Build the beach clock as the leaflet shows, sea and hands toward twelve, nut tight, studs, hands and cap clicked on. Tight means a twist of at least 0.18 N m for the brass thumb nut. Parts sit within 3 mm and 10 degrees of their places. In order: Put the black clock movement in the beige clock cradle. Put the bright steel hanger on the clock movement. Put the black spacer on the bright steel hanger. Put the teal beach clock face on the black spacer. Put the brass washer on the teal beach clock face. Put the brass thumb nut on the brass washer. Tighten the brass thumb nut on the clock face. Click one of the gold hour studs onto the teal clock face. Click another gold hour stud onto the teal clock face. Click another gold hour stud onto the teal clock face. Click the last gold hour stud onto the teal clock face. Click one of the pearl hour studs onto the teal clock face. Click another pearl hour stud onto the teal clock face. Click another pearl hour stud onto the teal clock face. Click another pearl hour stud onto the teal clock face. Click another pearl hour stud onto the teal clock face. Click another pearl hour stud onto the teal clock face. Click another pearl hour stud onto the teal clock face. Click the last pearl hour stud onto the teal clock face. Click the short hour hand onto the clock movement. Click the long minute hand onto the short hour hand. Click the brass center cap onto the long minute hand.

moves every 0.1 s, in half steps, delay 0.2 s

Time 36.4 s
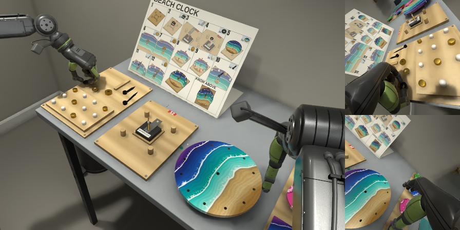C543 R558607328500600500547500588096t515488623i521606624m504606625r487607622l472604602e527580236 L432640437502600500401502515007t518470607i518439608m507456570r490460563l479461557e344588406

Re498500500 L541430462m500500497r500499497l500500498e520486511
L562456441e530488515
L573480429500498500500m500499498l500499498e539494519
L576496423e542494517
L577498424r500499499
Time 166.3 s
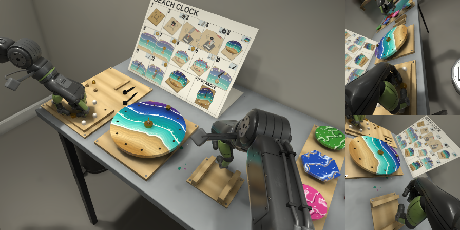C543 R536626347500600500487500599010t517529606i517565607m506543574r490540566l478539560e528579249 L433644394500600500401500516010t517471606i518435608m506457574r490460566l479461560e335589400

Lt500495501i500505500
hold
Lt500496500i501505500
Lt500503500i501505500
Lt500501499i500502499
Lt501498498i501503498m500500498r500500497l500500498
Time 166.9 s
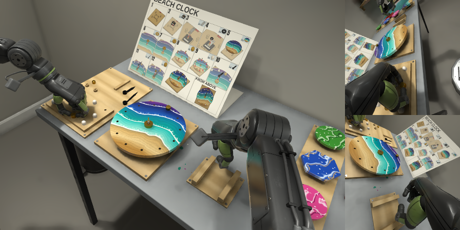C543 R536626347500600500487500599010t517529606i517565607m506543574r490540566l478539560e528579249 L433644394500600500401500515004t517467607i518439608m506457574r490460566l479461560e335589400

L498496498t501495497m500500497l501500497
L498482498t501494498i501504498m500500497r500500497
R498498500 L501464496t500496499i500505498m500500497r500500497l501499497
R490498513 L505442493m500500497r500500497
R481498531 L516430486m500500497r500500497l500500498
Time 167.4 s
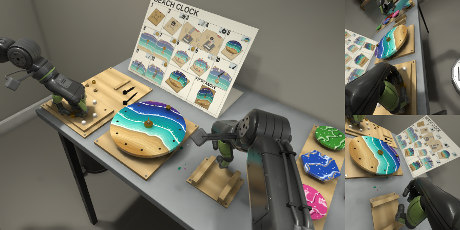C543 R536626347500600500487500599010t517529606i517565607m506543574r490540566l478539560e528579249 L432642394500600500401500515003t518467606i519440608m506457571r490460563l479461557e334589400

R469498554 L541444470t500496498m500500497r500500497l500500498
R457498574 L567470452e574452543
R450498585 L578488444m500500497r500499497l500499498e596440544
R447498587500502500500 L580494442e605442538
R445498588 L581498440e611450530
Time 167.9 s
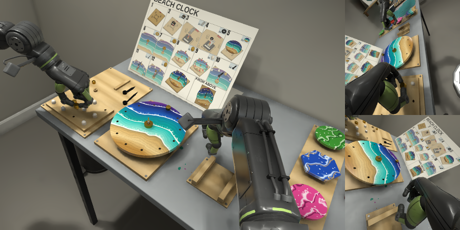C543 R528626361500600500487500599010t517529606i517565607m506543574r490540566l478539560e526578265 L443630386499600501401499516003t518467606i518441608m507457567r490460559l479460554e350579409

R445496588 L581498440m500499498r499499499l500499498e614456521
R447496589 L581498440500502498500e616462511
R447498587502502498500 L581498440e613468502
R450498581 L574498443m500499499r500498499e604474495
R456500570 L565500450e588486492
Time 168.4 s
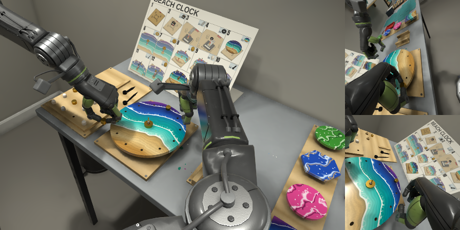C543 R513626386500600500488500599010t517529606i517565607m506543574r490540566l478539560e517577289 L465629371499600501401499516003t518467606i518441608m507456563r490458557l478459551e381567413

R472510544 L542508468e558498493
R487522518 L517518485e527506498
R498516502 L503514494
hold
hold
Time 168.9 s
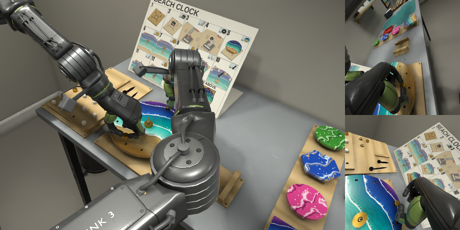C543 R505630400500600500488500599010t517529606i517565607m506543574r490540566l478539560e510579300 L477632363499600500401499516004t518467606i518441608m507455563r490457556l478458551e396566412

hold
R501508496 L498508498
R501516494 L496516497
R501520494 L496516497
R501520496 L496512497
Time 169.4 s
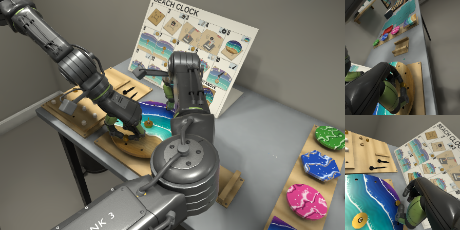C543 R505631400500600500489500599010t517529606i517565607m506543574r490540566l478539560e510580300 L477634363499600500401499516004t518467606i518441608m507455563r490457556l478458551e396567412

R501518496 L498506498
R501514496
R499508496
hold
hold
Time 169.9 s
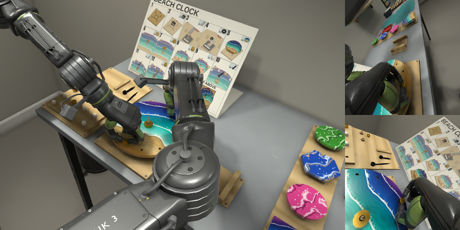C543 R506637399500600500489500599010t517529606i517565607m506543574r490540566l478539560e511583300 L477636363499600500401499516004t518467606i518441608m507455563r490457556l478458551e396568413

Rt500505500i500496500
hold
Ri500495500
Ri500495500
Rt500499500i500499500
Rt500499499i500499499m500500499l500500499
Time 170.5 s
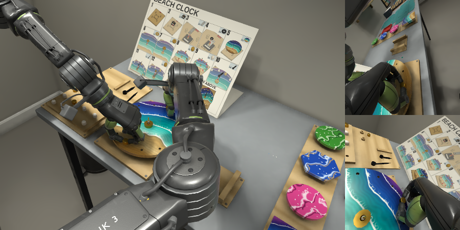C543 R506637399500600500489500599004t517533606i518562608m506543574r490540566l478539560e511583300 L477636363499600500401499516004t518467606i518441608m507455563r490457556l478458551e396568413

Rt501502498i501497498m500500497r500500497l501500497
hold
Rt501504499i501495499m500500497r500500497
Rt500503499m500500497r500500497l501500498
Rm500500497l501500498 Lt500497499i501506497
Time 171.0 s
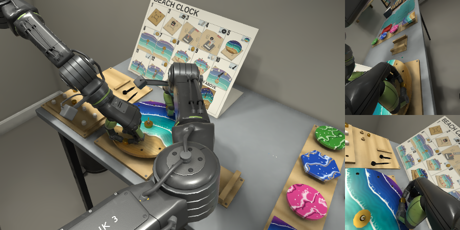C543 R506637399500600500489500599004t518533605i518560607m506543571r490540563l479539557e511583300 L477636363499600500401499516004t518467606i518441608m507455563r490457556l478458551e396568413

Rt500504499i501495498m500500497r500500497l500500498
Rm500500497r500500497l500500498
Rm500500497l500500498
hold
Rm500500497r500501498l500501498
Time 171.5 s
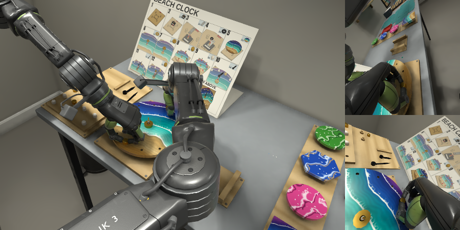C543 R506637399500600500489500599003t518534606i519560608m506544567r490539559l479540554e511583300 L477636363499600500401499516004t518467606i518441608m507455563r490457556l478458551e396568413

L501500496
hold
Ri500495497m500501499r500501499l500501499
hold
hold
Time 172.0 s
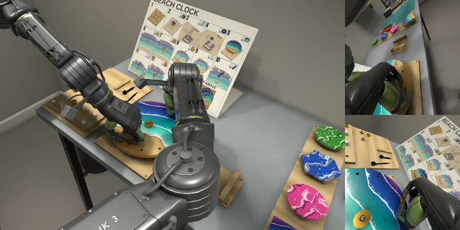C543 R506637399500600500489500599003t518534606i519560608m506544563r490540557l478541552e511583300 L477636363499600500401499516004t518467606i518441608m507455563r490457556l478458551e396568413

Rt500505498i501493497r499502500 Lt500495498i502507496m500500501r500500501l500500501
Rt501511495i503488493m500500502l500500501 Lt500489495i502512493m500501502r500501501
Rt502517491i504483489m500500501 L499500496t502483491i504517489
L499504496t502483491m499500500
R498502498i503482488l501500499 L498508498t502482490i504518488m500499499r500499499
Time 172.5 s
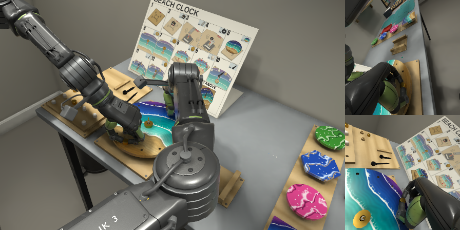C543 R506637399500600500489500599003t518534606i520560608m506544564r490542557l478541552e511583300 L477637363499600500401499516003t517467606i518441608m507456564r490458557l478458552e396568413

R500506498t502517490m500501499r500501499 L498510498l501500499
R500512498 L498512498t502482491
R500516498 L498516498
R501520496 L498520498
R501522496 L498520498
